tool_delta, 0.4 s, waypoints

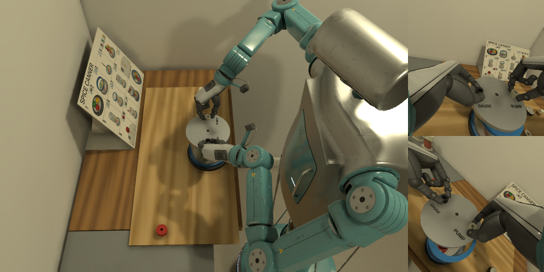R 4 975 849, 3 99 -14, -97 0 -23, 6, tips 16 32 124, 16 61 125, 7 44 63. L 6 978 739, -19 58 79, 97 0 23, 5, tips 15 -33 124, 16 -62 125, 7 -45 63. Base. Camera 1180, -1 79 62, 100 1 0

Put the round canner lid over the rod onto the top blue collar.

R469490504500500503494t501515495i502486495m500500500 L510508530498501502495t501487496i502511496m500500500 B500500500
